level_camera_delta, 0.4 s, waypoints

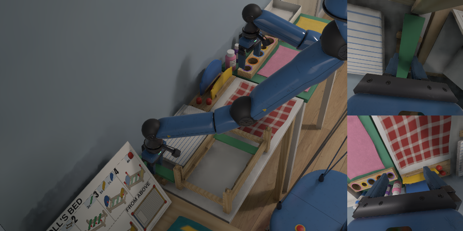R 221 1125 1379, 0 100 0, -69 0 -73, 94. L -182 1261 944, -8 100 5, -54 0 -84, 35. Base. Camera 1312, -6 72 69, 100 9 0

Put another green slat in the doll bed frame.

R500500500500500500500 L500478500500500500491 B500500500
